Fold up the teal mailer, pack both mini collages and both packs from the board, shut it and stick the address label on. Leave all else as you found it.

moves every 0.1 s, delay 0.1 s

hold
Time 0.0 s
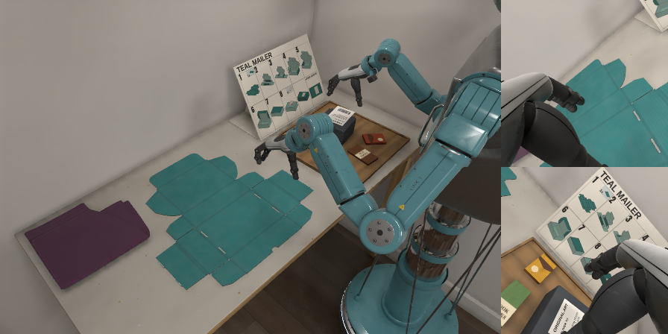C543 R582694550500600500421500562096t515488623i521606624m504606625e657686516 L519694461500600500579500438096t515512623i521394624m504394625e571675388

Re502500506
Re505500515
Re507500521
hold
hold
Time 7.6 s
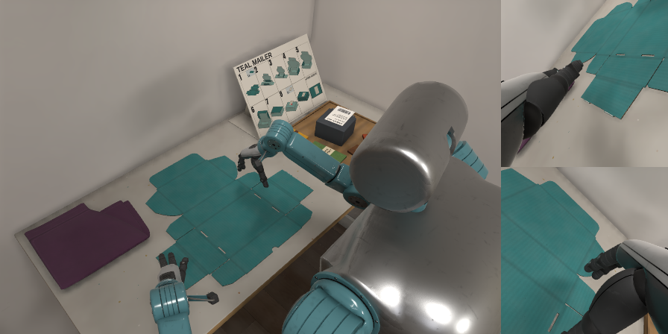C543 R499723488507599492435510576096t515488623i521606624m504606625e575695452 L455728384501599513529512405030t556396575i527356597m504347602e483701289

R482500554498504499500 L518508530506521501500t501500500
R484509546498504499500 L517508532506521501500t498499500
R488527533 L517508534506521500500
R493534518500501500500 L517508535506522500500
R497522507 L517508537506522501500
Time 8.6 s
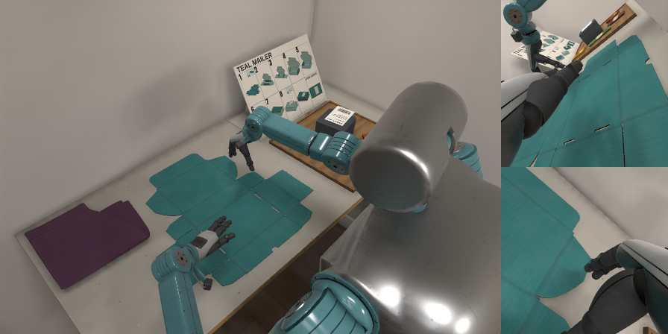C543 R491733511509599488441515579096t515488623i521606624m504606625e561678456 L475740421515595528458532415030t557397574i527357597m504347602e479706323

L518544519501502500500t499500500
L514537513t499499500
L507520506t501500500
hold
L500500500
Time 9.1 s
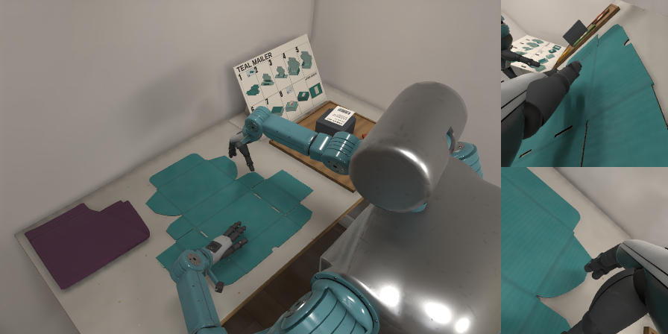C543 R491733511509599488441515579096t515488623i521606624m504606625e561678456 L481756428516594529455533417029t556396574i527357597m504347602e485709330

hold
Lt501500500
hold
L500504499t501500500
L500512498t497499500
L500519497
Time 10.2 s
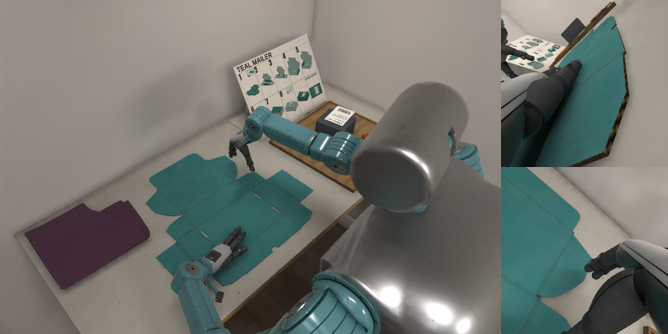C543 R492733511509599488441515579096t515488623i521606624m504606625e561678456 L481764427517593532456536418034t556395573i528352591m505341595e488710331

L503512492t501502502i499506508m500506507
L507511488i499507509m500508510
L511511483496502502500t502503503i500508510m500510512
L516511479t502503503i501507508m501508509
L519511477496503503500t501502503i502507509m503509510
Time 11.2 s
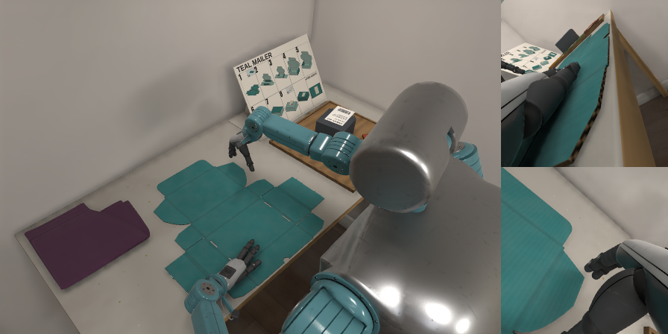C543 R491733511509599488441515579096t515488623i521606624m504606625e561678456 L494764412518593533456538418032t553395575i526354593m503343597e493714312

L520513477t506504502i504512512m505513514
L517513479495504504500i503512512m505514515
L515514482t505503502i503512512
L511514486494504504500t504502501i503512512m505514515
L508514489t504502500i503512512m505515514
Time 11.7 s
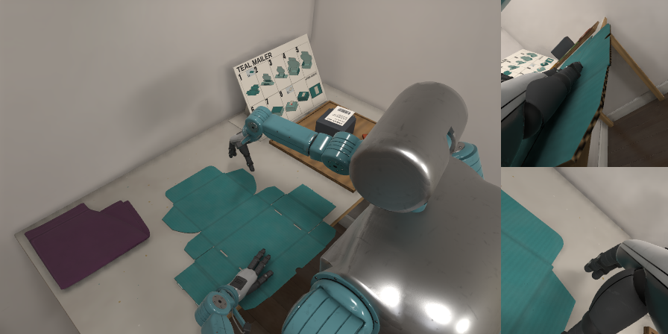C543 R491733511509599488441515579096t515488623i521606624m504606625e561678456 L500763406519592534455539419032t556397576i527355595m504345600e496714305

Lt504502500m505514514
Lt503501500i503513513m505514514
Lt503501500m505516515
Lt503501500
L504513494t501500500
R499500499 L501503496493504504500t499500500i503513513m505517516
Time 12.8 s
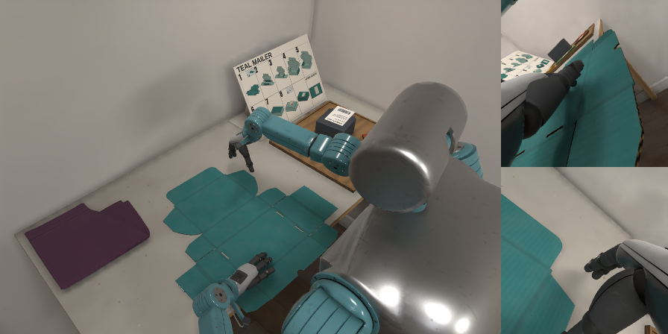C543 R491733511509599488442515580096t515488623i521606624m504606625e561679456 L500753404518594529451534419017t557397575i529368609m509362616e491711302

L516495464500516500500i498490490m496488490
L517498464500515499500i498495494m496488490
L518510472500512499500m498492492e505497486
L519523483500509499500i500497496
L513521493500505499500
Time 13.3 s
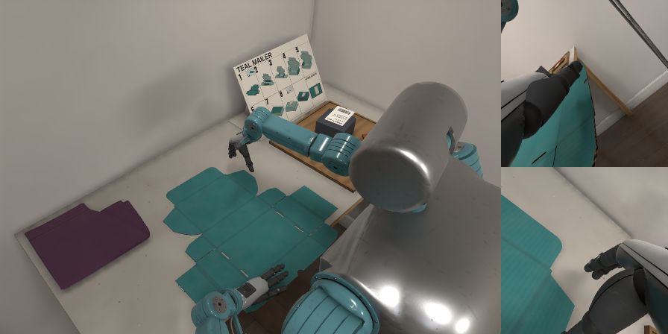C543 R491733511509599488442515580096t515488623i521606624m504606625e561679456 L509754388524594524434534433027t556396575i526361602m504348604e491708293

L505510498m500499499
hold
L500500500
hold
Rt504502501i500502499
Rt531521502i501510496m500507499
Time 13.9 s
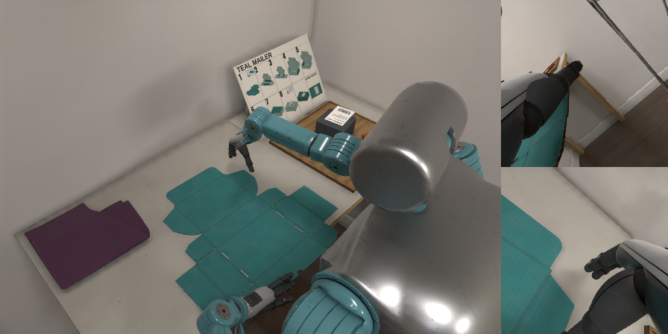C543 R491733511509599488442515580096t516488623i521606624m504606625e561679456 L511757387525594523432534435028t556396575i527360601m504347602e492709294

Rt555551491i503526485m500518496
Rt553578471i505533477m500531489
Rt519588454i504527478m500536480
Rt489567461i503517483m500523485
Rt479536479i501507492m500512490
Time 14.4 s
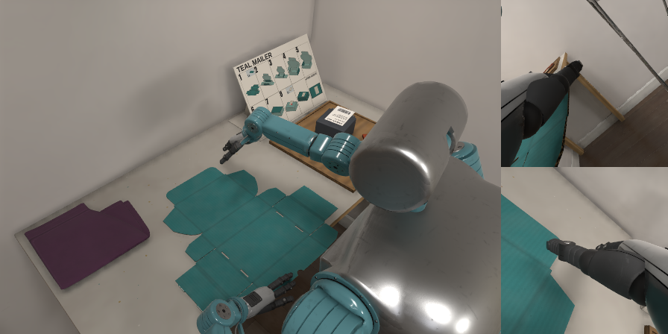C543 R491733511509599488442515580040t574589582i526640601m504647608e561679456 L511757387525594523432534435028t556396575i527360601m504347602e492709294

Rt487511495i501500500m500505495
Rt494504499i499485510m501495504
Rt500499501i498462513m501471515
Rt503496503i497452505m501448512
Rt503496502i498459493m500446499
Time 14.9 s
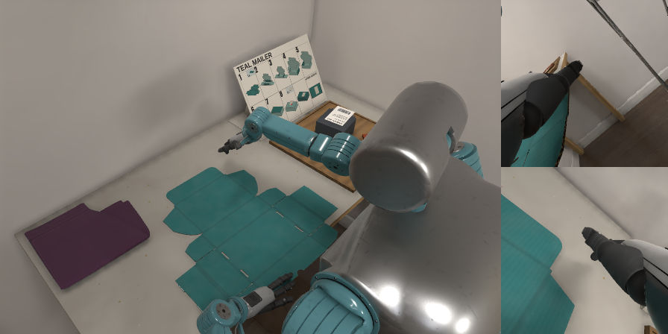C543 R491733511509599488442515580000t561599578i524603614m505619619e561679456 L511757387525594523432534435028t556396575i527360601m504347602e492709294

Rt504497501m500465493
Ri500491495
Rt501499501m500496498
Rt500499501
Rt503491506
Rt501493504
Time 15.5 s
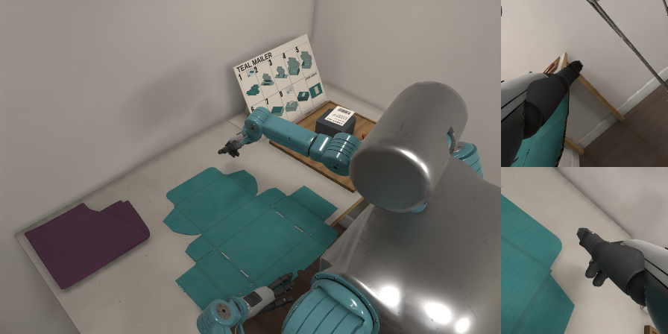C543 R491733511509599488442515580000t565596580i523580605m505584611e561679456 L511757387525594523432534435028t556396575i527360601m504347602e492709294

Rt509488505
Rt525473506
Rt524472505
Rt520468505
Rt512467503
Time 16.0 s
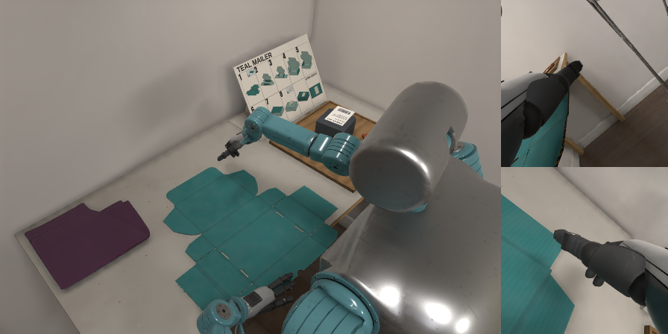C543 R491733511509599488442515580003t589565589i523580605m505584611e561679456 L511758387525594523432534435028t556396575i527360601m504347602e492709294

Rt508472502
Rt503471503
Rt502472500
Rt502472497
Rt500473496
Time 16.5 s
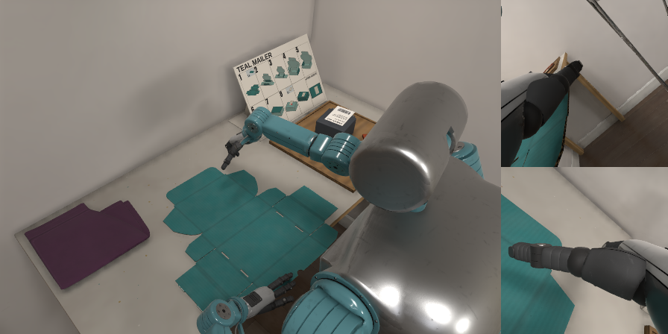C543 R491733511509599488442515580048t599520593i523580605m505584611e561679456 L511758387525594523432534435028t556396575i527360601m504347602e492709294

Rt498473494
Rt496474493
R500501500t495477494 L499505499
L499510498
R500501499t494492501 L499514498
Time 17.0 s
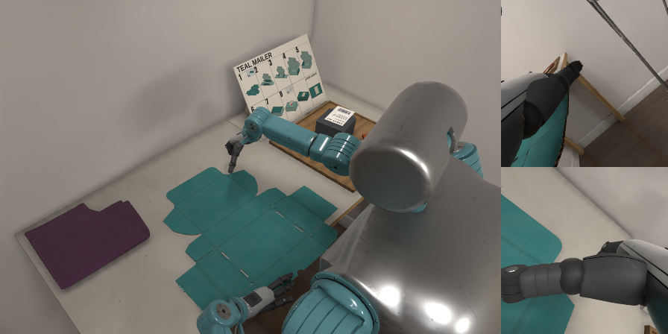C543 R491733511509599488442515580087t595480585i523580605m505584611e561679456 L511759386525594523432534435028t556396575i527360601m504347602e492709294

R500501499t490495507 L500516499
R501502500t486495510 L500522500
R501502500t481495513 L500528500
R501502500500501500500t481496512 L500522500
R501502499t480496511 Lm500504505
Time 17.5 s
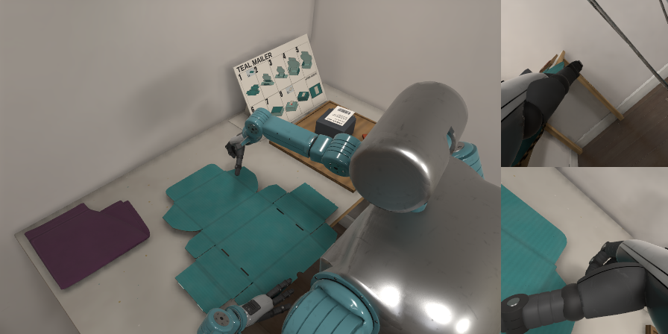C543 R491734510508599488442515580096t576471597i523580605m505584611e562679456 L511769386526593525432536436031t556396575i527360601m505342596e495711296

R505503495499499499500t480498509 Lm499506507
R509504491498498498500t481496506
R512505489498497498500t479494502
R512505489498497498500t473495502 L500501499m498507509
R508504493t472496501 L500490499m498508510
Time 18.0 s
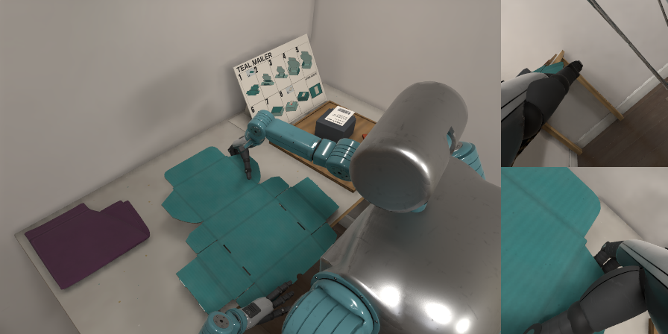C543 R495736506511598486440518578096t544468611i523580605m505584611e567686455 L511770386526593525432536436031t556396575i527360601m506342595e495711296

Rt472500501 L499477500m498508510
Rt480503501 L497470501m497509510
Rt494502502 L495469502m497508508
Rt503502502 L488477511500498501500m500500501
L479486522500495500500m501495495
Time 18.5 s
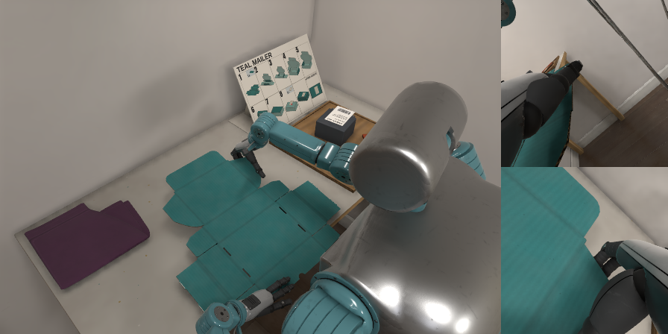C543 R497736505512598485440519577096t513471615i523580605m505584611e568687455 L509757387525594524432534435025t556396575i527360601m503353608e491709294

R500500500 L475492529500493500500m502495494
L474492530500492500500
L475493530500492500500
L475494530500493500500
L474503530500495500500
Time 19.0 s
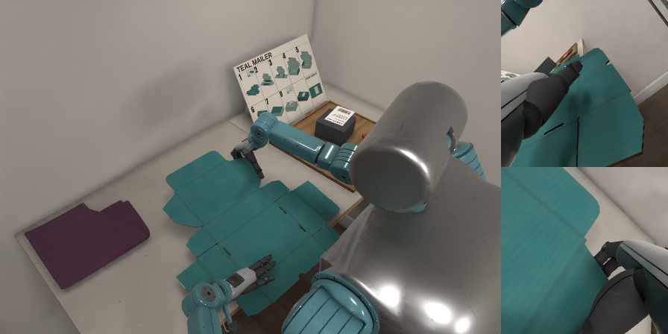C543 R497736505512598485440519577096t517469614i523580605m505584611e568687455 L497753402522594526441534427027t556396575i527360601m505350606e487710307

L475513528500497500500
L484520518
L493522507500499501500m500497497
L497523499m499497497
L498523496i500497496m498498497
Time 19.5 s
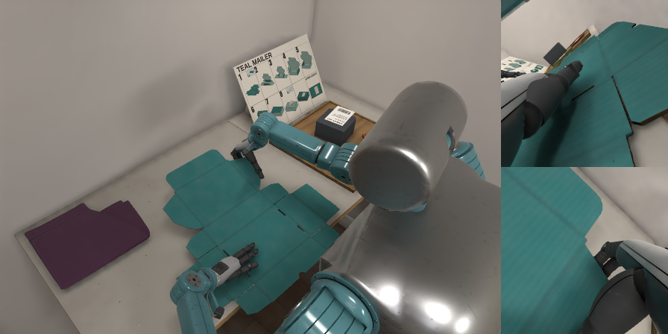C543 R497736505512598485440519577096t517469614i523581605m505584611e568687455 L488760412521594528444535425029t556396575i527359600m506347603e487711318

L497522496m498499498
L497520495m498500499
L497517495i500504504m498503503
Li500504505m498506507
Li500505505m498507509
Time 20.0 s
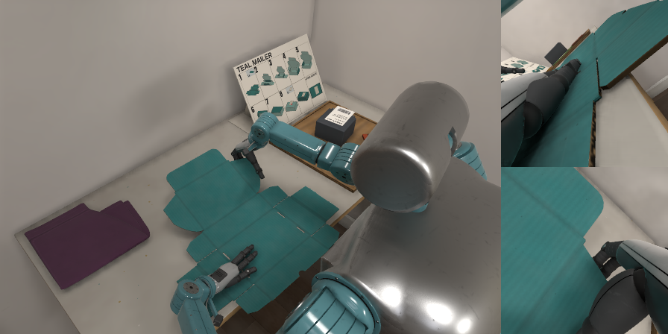C543 R497736505512598485440519577096t517469614i523581605m505584611e568687455 L488765411524592530444539426033t556395572i527352591m505341595e488711319

Li500506506m498508509
Lt500502503i500506506m498508510
R500496499 Lt499502504i500507506m498509511
R504488496 Lm498510511
R509478491499499500500 Lt500503505m497510512
R514470486498498499500 Li499509508m497511513
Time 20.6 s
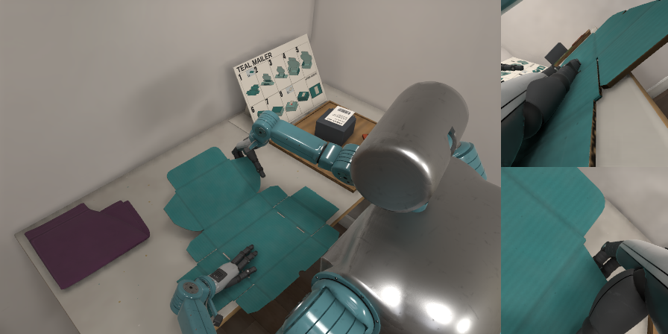C543 R498733504512598485439519577096t517469614i523581605m505584611e569688455 L488765411524592531444539426033t556395572i527353591m505342595e488711319

R520464480497496497500 Lt499503505i499507508m497512513
R528460473496494496500 Lt499503506i499507509m497512514
R534459466494493495500 Li499507509m497513514
R538463461493492494500 Li499508509m497513515
R541471459493491493500e523503508 Li499508509m497512513
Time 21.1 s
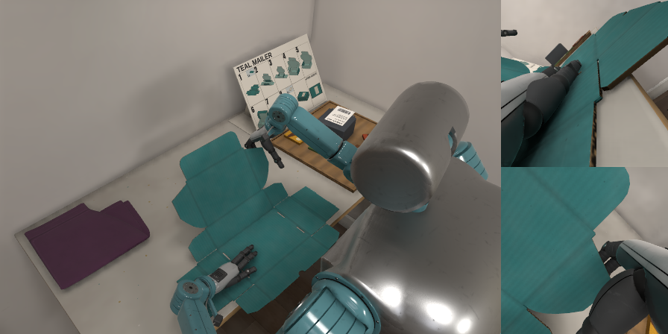C543 R514711488519596480433528569096t517469614i523582605m505585611e580693458 L488764411524592531445539427032t555395574i527354592m504343597e488711319

R542478458494491493500e537492522 Li500508510m498513514
R543488457494492493500e548482530 Lt500504506m498514515
R543498457494492493500e549481526 Li500509510m498515515
R542508458493492492500e546482519 Li500510511m498516516
R540517459493492492500e544482515 Lm498516516
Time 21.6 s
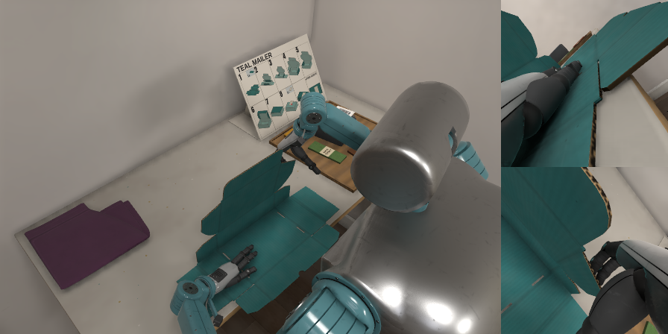C543 R535705467531592477428539557096t517469614i523581605m505585611e598688467 L488764412524592532445540427032t555396575i527355594m504344599e488711319

R537524462494493493500e542480512 Li499510511m498516516
R533529466495494495500e537481508 Li499509510m498517516
R528533471496497497500e532488502 Lt500503504m497517516
R523537475497499498500e526499496 Li500509510m497518517
R518537480 Lt500502504i500510511
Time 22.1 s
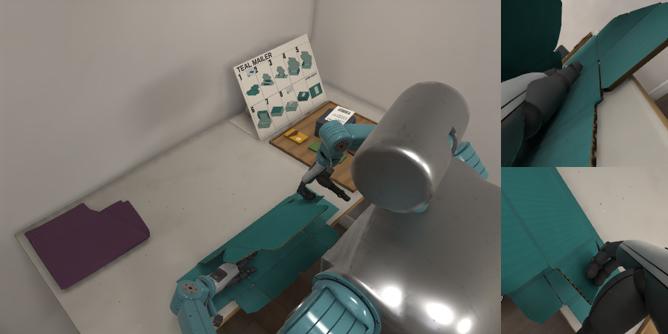C543 R555721448542587474426549547096t517469614i523580605m505585611e621680471 L488764412525591532445541427032t555397575i527355595m504345600e488711319

R513534485m500499500 Lt501502504m498518517
R509529490 Lt499502504
R505523493 Lt500502503m498519517
R502516496 Lt501503503
Lm498519518
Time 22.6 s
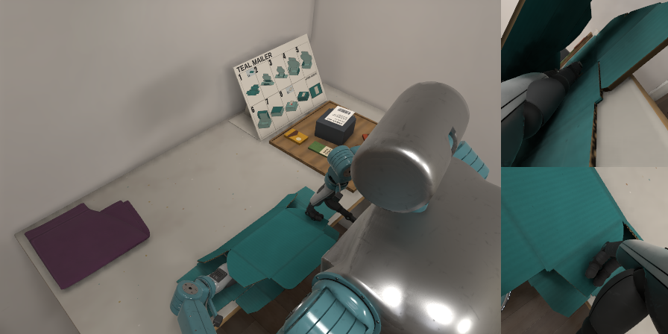C543 R559733443542587474427549547096t517469614i523580605m504584611e626683468 L488764412524591533445541427031t555396575i527355596m504345600e488711319

R497495502 Lt500502503m498520518
R492477508 Lt502502503
R483460517
R473449527 Lt500502503i499510510m497521518
R466448535501502501500e467478517 Lm497521519
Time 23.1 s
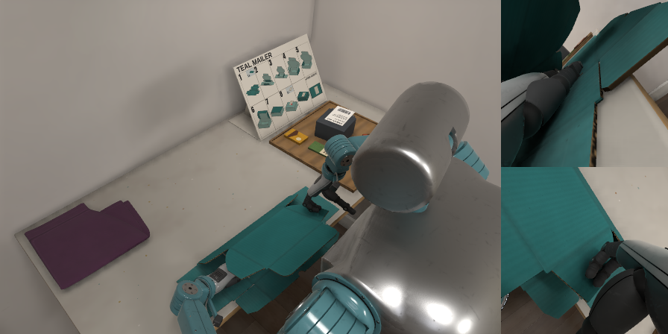C543 R554720449542587474426549546096t517469614i523580605m505583611e620680471 L488764412525591533445541427031t556397575i527356596m504345600e488711319

R460455539502505504500e468475516
R457466542504507506500e470481511 Lt500501502i499511511m498521519
R457479542505508506500 Lm498522519
R460489539505508506500 Li499512511
R465498534504506505500 Lt501501502
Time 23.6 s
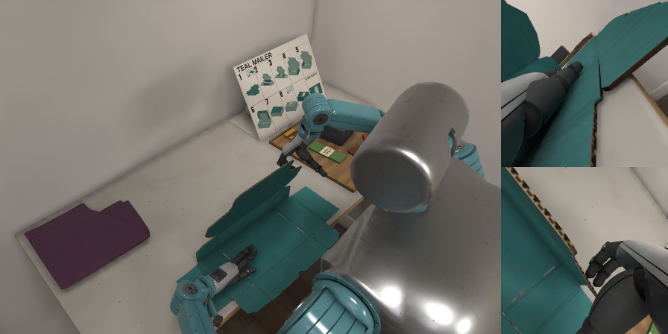C543 R533704470531592475429540558096t517469614i523580605m505584611e604672476 L488764412524591533445541428031t555396575i527356596m504346601e488712319

R468504531504505504500 Lt502502501
R470508529504505504500 Lt500501502i499512511m498522519
R472511527504505504500 Lt498500502i499512512m498523519
R475514525504505504500 Lt496500502i499513512
R487513527503504503500 Lt499501502
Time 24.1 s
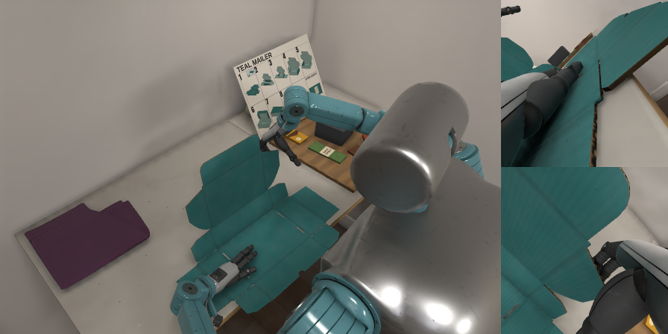C543 R518708484523595478432532566096t517469614i523580605m505584611e594672475 L488764412524591533445541428030t555396576i527356596m504346601e488712319

R511509534 Lt502502501i499512512
R533506536499500503500 Lt503501500i499513512
R544508532495499507500
R544515518488497512500 L498518492t502501500i499512512
R540522499479495519500 L500518491i499513513
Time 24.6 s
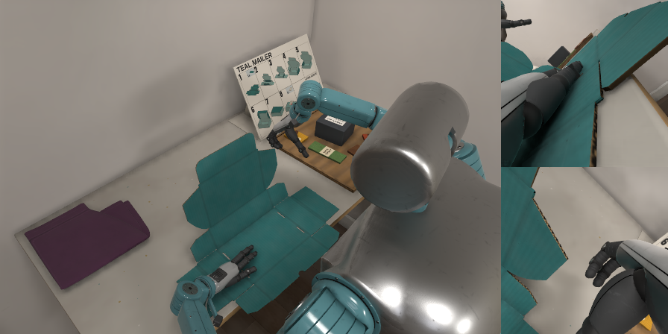C543 R533712498513595471428529563096t517469614i523580605m505584611e612673476 L488764412524591533445541428030t555396575i527356596m504346601e488712319

R535527483474494525500 L503518487492500504500t502501500m498523519
R533528477472494527500 L508517482492501504500t502501500i500513513
R532529476472494527500 L512518478492503505500t501500500m500524519
R531530476472495527500 L516518476493504505500
R531531476471495527500 L519518475492505505500i504512512m503523519
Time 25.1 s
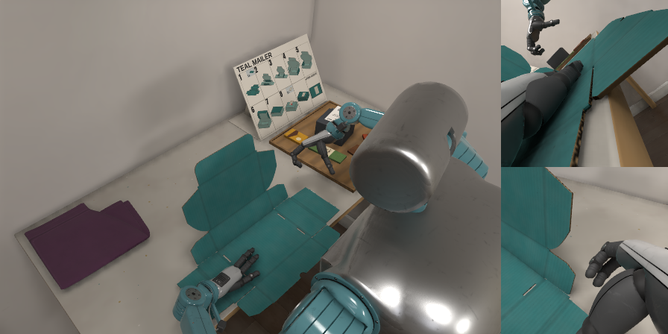C543 R549725486479569430411516543096t517469614i523580605m505584611e636680466 L491764407524591534445542428030t557397575i522356597m497347602e490712313

R530532474471494528500 L520518475492505505500i504511511m505524520
R524526477476495523500 L517518478492505505500i505512512m507524520
R512515486487497513500 L514518482492505505500i506512512m509524520
L510518486t500500499i507512511m510524520
L506517491492504505500i508512511m511524520
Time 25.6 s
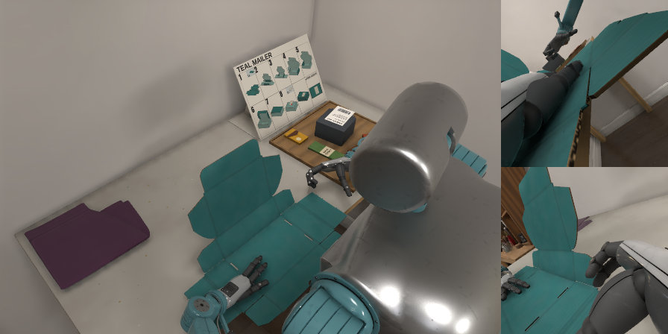C543 R559734477467535412406499535096t517469614i523580605m505584611e633693457 L496764401525591534444542429030t556396575i521356597m496347601e492713306

L504517493492502505500t499500500i508511511m511524520
L503517494492501506500i509512511m511524520
L503517495492501506500i509512511m511524520
R500500500 Li508513511m511524520
Lm510524520
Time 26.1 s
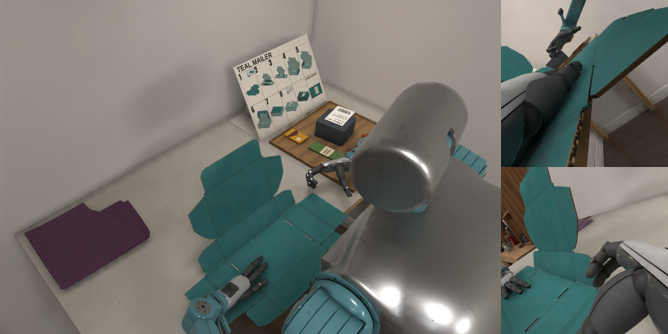C543 R559734477467535412406499535096t517469614i523580605m505584611e633693457 L496764402525590535447543426030t555396574i528357597m503347602e493713306

Li505512511
Li504512511
L505517493491504506500i503512511
Li502512511
hold
Li501512511
hold
R500501501 Li500512511
Lm506524519
R500501501 Li499512512
Lm506523519
Li499511511
hold
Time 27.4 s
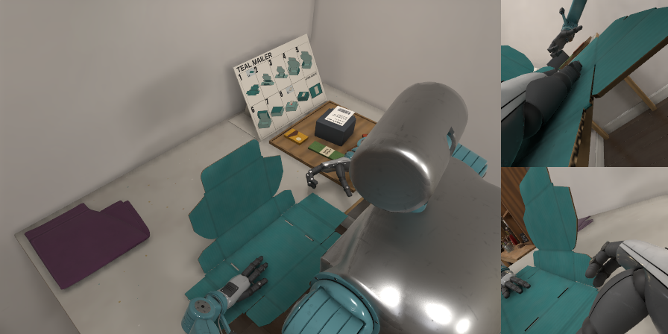C543 R559734477467535412406499535096t517469614i523580605m505584611e633693457 L496764402525590535448543426030t555396574i528357597m505347602e493713306

Rt511499499i499493504m500493504 Li499511511
Rt512499499i498493504m500498504
Rt510499499i498493504m500508503 Li499511511
Rt508499499i499503503m500515502 Li499511510
Rt508499499i501514503m500516501 Li499510510
Rt509499499i502515502m500516500
